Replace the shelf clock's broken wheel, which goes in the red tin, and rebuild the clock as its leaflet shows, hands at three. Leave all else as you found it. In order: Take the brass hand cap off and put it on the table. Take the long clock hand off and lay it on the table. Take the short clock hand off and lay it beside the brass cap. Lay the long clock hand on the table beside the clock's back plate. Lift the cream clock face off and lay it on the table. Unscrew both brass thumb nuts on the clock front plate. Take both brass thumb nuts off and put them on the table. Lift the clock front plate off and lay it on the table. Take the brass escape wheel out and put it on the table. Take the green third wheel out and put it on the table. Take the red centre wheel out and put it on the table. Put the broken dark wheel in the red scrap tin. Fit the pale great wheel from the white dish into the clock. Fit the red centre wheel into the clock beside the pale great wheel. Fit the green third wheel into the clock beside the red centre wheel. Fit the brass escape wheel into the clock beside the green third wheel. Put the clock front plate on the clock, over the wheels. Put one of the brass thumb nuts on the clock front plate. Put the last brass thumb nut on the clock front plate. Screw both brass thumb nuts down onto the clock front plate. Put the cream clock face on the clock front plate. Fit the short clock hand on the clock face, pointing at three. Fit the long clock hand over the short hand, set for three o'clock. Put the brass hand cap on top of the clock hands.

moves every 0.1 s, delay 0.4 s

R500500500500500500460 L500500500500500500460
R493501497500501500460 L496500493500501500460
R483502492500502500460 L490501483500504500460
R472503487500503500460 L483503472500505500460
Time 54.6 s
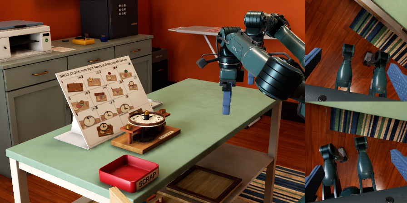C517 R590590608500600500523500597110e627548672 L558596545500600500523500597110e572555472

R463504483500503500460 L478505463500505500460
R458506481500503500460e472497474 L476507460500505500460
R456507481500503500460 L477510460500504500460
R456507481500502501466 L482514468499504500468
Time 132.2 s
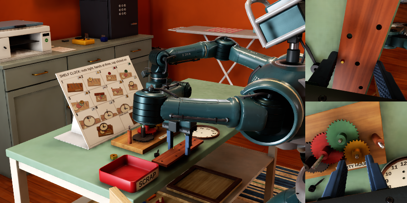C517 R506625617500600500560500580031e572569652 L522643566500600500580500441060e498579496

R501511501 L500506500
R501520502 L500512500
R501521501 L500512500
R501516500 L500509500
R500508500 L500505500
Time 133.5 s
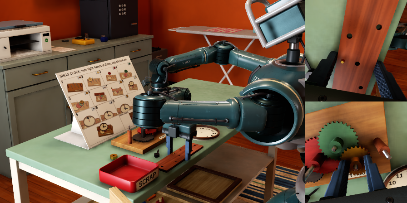C517 R506634618500600500560500580017e572574653 L523648566500600500580500441076e498582496

R500478500 L500475500500499500500
R499470500 L499473502500493500500
R500467501e503482497 L498477505500486500500
R505469504 L495479510500482500500
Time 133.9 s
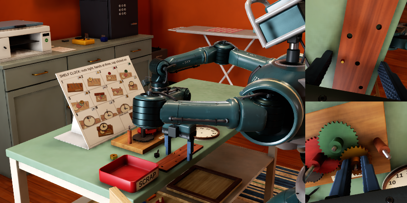C517 R506631618500600500560500580017e572573653 L522645566500600500581500441077e498581496

R512473509 L493480514500481500460e502486512
R524486519 L491481518499481500460
R535498527 L489482521499481500460
R539507530 L488482525500482500466
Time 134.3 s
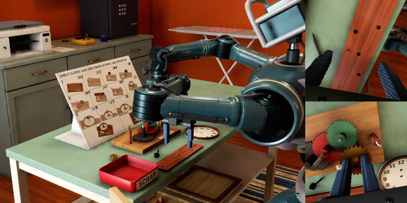C517 R508617619500600500560500580017e574566653 L521634570500600500591500460077e498576497

R539511529 L487482527500482501500
R539515529 L485484529500481501500
R538517529e540509521 L484485531500481500500
R537520528e540511518 L484486531501482500500
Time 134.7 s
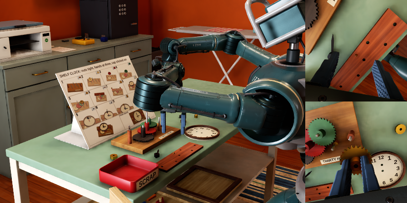C517 R523617630499600500560500580017e587565664 L516626579500600500599499487043e499571505

R535522527e539513515 L484488531501482501500
R532525524e537514512 L484490531500481501500
R527527520e530513508 L485491531500481501500
R518525513 L485493529500482501500
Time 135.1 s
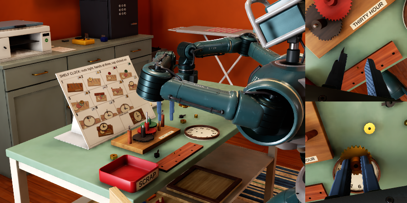C517 R537624642499600500560500580017e605570674 L510620591501600500599499512031e502568517

R509520507 L486494527501482501500
R503511503 L487497525501481500500
R501504501 L488499523500481500500
L490501519500482501500
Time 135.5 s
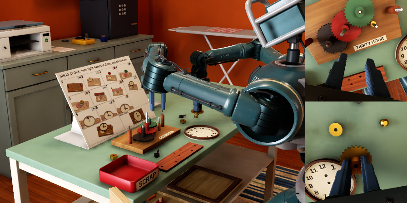C517 R549637651500600500560500580017e619576678 L502616606500600499590500543031e506566530

L492503515501482501500e511500517
L495506510501482501500
L497510506500484501500
L498518503500490500500
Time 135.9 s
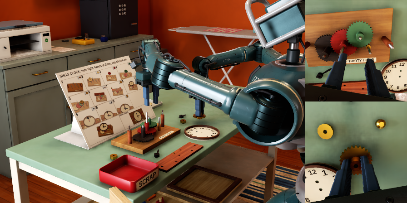C517 R550639651500600500560500580017e619577678 L498615616500600499574500567031e512568542

L499523501
L500516500
hold
hold
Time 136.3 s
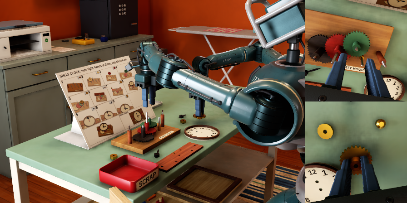C517 R550639651500600500560500580017e619577678 L496620618500600500560500580031e514570545

R500506499 L501509499
R500511499 L501518499
R500512500 L500522500
R500509500 L499520500
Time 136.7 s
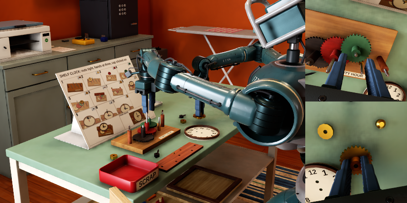C517 R550639651500600500560500580017e619577678 L496624618500600500560500580031e514572545

R500505500 L500516500
R500501500 L500511500
L501506500
hold
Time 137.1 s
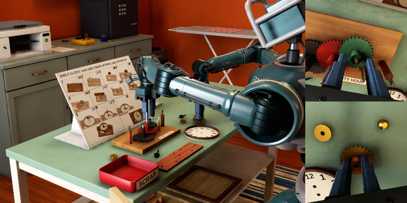C517 R550644651500600500560500580017e619579678 L497633618500600500560500580031e512576544

L500500500
hold
R500500500500500500514 L500500500500500500469
hold
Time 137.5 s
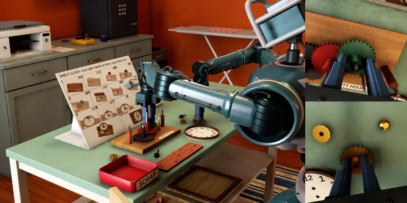C517 R550644651500600500560500580017e619579678 L497636618500600500560500580031e512578544

hold
hold
hold
hold
L500498500
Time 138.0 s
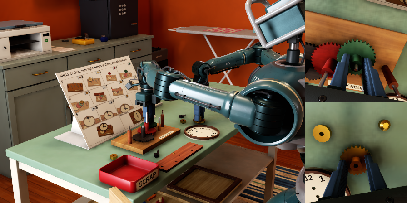C517 R550644651500600500560500580031e619579678 L497636618500600500560500580017e512578544

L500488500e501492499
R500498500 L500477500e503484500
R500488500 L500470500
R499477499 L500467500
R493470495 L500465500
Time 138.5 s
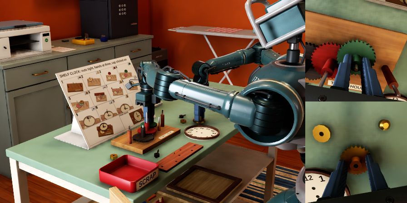C517 R550644651500600500560500580031e619579678 L497634618500600500560500580017e512576544

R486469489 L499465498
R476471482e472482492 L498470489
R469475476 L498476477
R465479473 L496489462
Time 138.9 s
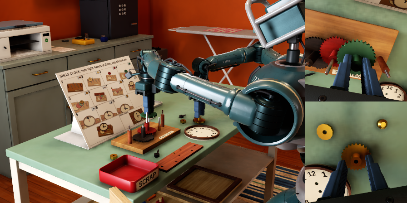C517 R549635650500600500560500580031e618576678 L497619618500600500560500580018e514569545

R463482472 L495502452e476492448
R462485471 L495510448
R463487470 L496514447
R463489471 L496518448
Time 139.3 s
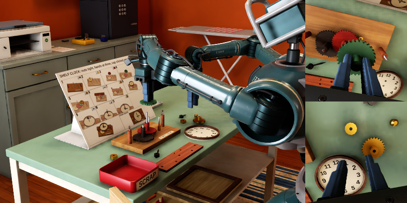C517 R538625642500600500560500580031e603569673 L496609611500600500560500580017e509564535

R461490471 L495521450
R461491470e464492467 L496524451
R462493470e465494464 L496527453
R462496471 L496531458
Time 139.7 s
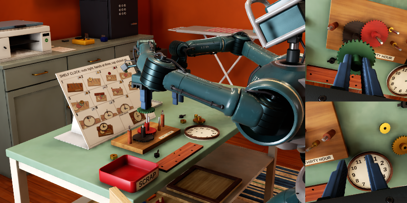C517 R522618629501600500560500580031e585566662 L494614588499600500560500580017e501564510

R465501473 L497535466e501514468
R473506480 L498533479e501511480
R483510488 L500527492
R492509496 L500516499
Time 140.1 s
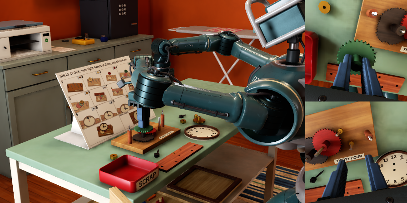C517 R505614615501600500560500580031e569564647 L492625567499600500560500580017e500571490

hold
R500500500
hold
hold
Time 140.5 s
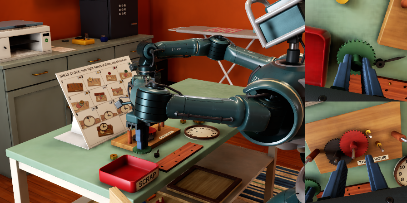C517 R494618608501600500560500580031e563567638 L491638559500600500560500580017e500575485

hold
R501509500 L501506500
R501519499 L501513500
R501524499 L500514500
R501525500 L500510500
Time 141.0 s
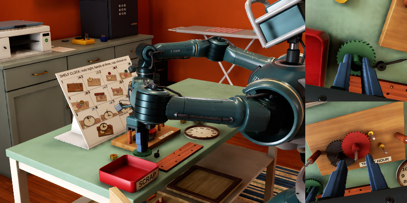C517 R494618608500600500560500580031e563567638 L491638559500600500560500580017e500575485

R501524500 L500505500
R500522500
R500517500
R500512500
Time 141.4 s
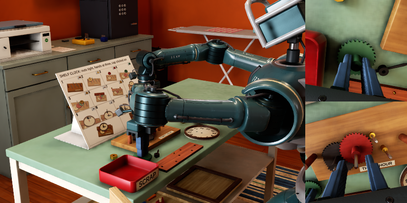C517 R495627607500600500560500580031e562571639 L491643559500600500560500580017e499577486

R500506500
R500502500
hold
hold
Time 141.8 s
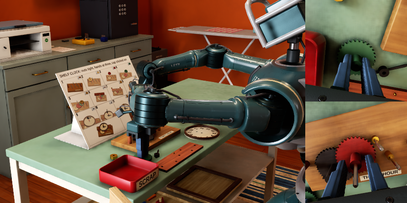C517 R495635607500600500560500580031e562575640 L491643560500600500560500580017e499577486

R500500500500500500469 L500502500500500500514
hold
hold
hold
hold
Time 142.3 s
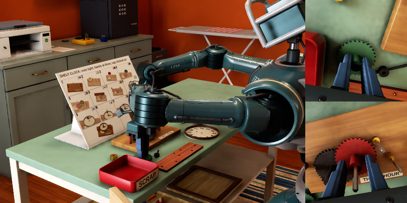C517 R495635607500600500560500580026e562575640 L491644560500600500560500580022e499577486

hold
R500494500
R500484501
R499474501
R499467500
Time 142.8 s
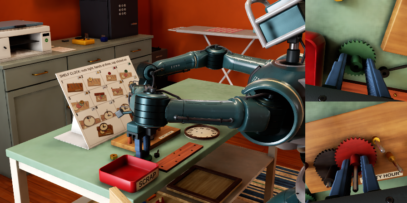C517 R495635607500600500560500580016e562575640 L491644560500600500560500580031e499578486

R499464500 L500493500
R499464501 L500483500
R500464503 L500474503
R502464506 L500469508
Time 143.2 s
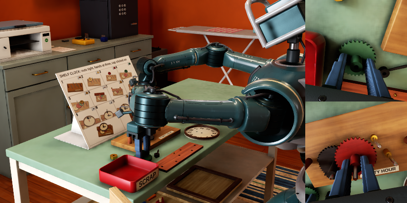C517 R495625607500600500560500580016e562571639 L491644559500600500560500580031e499578486

R508470518 L500469519e500484518
R516481533 L499471532e499485531
R522495545 L500476541e500486540
R523506548 L500481545
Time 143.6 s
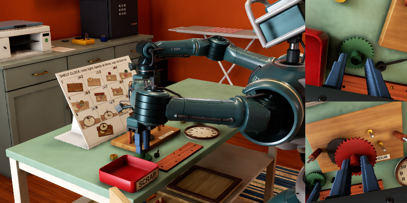C517 R495611608500600500560500580016e564563638 L491636560500600500560500580031e500574486

R523515546e526505532 L500486546
R522522543 L500492546
R520528540 L500501538
R518536536 L500510525
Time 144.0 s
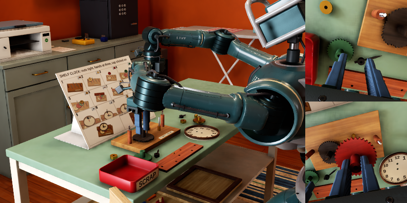C517 R502605624499600500560501580016e574562651 L491624575500600500560500580031e500568503

R514541528 L500512513
R510543519 L500506505
R506538511
R503528505
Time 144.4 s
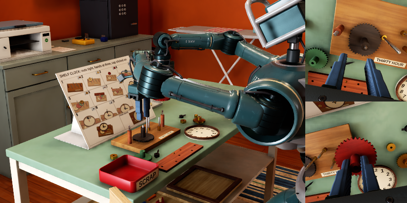C517 R512616642500600500560500580016e585568663 L492622593500600499560500580031e502569519

R501517501
R500507500
hold
hold
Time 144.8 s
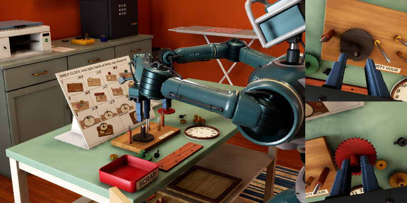C517 R515634650500600500560500580016e588576667 L492624595500600500560500580031e502569521

hold
R500506499 L499509500
R500512499 L499518500
R500513500 L500523500
R499509500 L500521500
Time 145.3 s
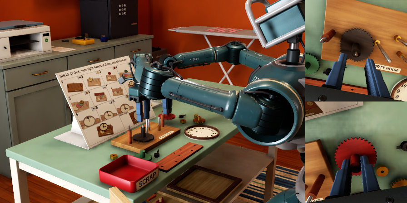C517 R515636650500600500560500580016e588576667 L492624595500600500560500580031e502569521

R500505500 L500517500e499506501
R500502500 L500512500e500501501
L500506500e500501500
hold
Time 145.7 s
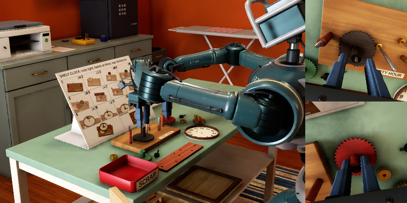C517 R515640650500600500560500580016e588579667 L491632595500600500560500580031e501574521

L500500500
hold
R500501500500500500514 L500500500500500500469
hold
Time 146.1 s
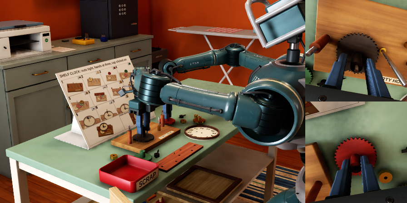C517 R515641650500600500560500580016e588579667 L491636595500600500560500580031e501575521

hold
hold
R500497500 L500498500
R500487500e500490499 L500490500
R500475502 L500479500
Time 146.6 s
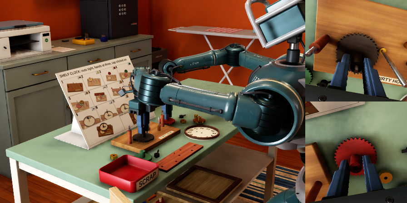C517 R515641650500600500560500580030e588579667 L491636595500600500560500580018e501575521

R502469509 L500472500
R505469520500501500500 L500468500
R508474534 L500467501
R511481544500501500500 L500467500
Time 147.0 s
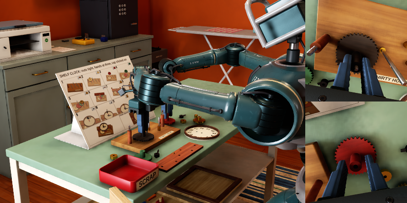C517 R515636650500600500560500580030e588575667 L491631595500600500560500580017e501572521

R513488550 L500467499
R513491551501501500500 L499469494e504483497
R513496550501502500500 L496478477e499487479
R512501548 L494490459e494494460
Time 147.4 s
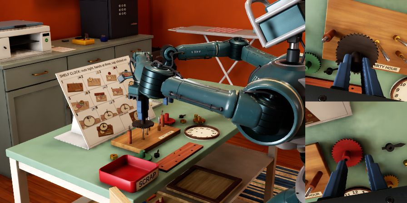C517 R519624664500600500561500580030e594572669 L491617595500600500560500580017e503567521

R509508536500501499500 L493499451e493500452
R506512523 L493504450e495503452
R503509511501501500500 L493507450
L493509450
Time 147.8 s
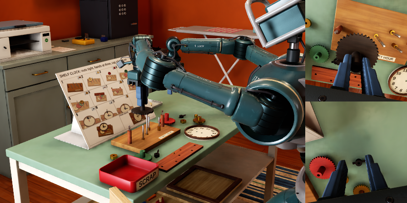C517 R525623686500600500562500578030e598573672 L490608585499600500560500580017e502561511

R500500500 L493511450
L493512451
L493514452
L494516453e512511459
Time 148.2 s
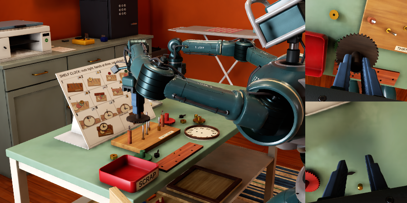C517 R526626692500600500563500578030e598575672 L487610566499600500560500580017e501564490

L494519455e514510462
L494520460
L496521471
L498518483
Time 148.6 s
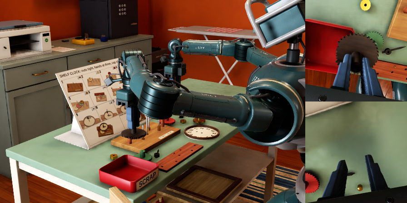C517 R526626692500600500563500578030e598575672 L484615544499600500560500580017e505570470

L499510493
hold
L500500500
hold
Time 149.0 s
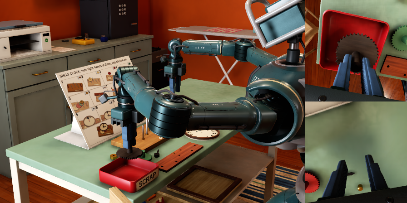C517 R526626692500600500563500578030e598575672 L482624529499600500560500580017e510575459

L499502500
L499511501
L499522502
L499528501
L499527500
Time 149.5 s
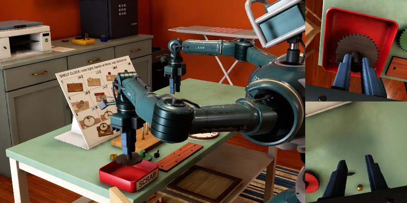C517 R526626692500600500563500578030e598575672 L482626528499600500560500580017e510575459

L500522500
L500516500
L500508500
hold
